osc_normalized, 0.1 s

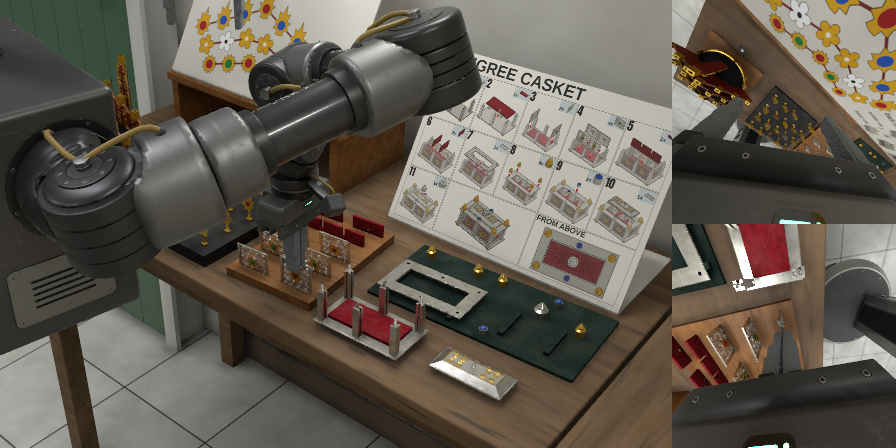R 410 -104 62, 0 0 -100, -96 -27 0, 1. L 536 318 287, 0 0 -100, 64 -77 0, 110. Base. Camera -223 -975 788, 54 66 -52, 78 -63 1

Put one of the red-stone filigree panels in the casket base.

[0.006, -0.027, 0.097, 0.001, -0.001, 0.055, 1.00, 0.000, 0.000, 0.000, 0.000, 0.000, 0.000, -1.00, 0.000, 0.000, 0.000]
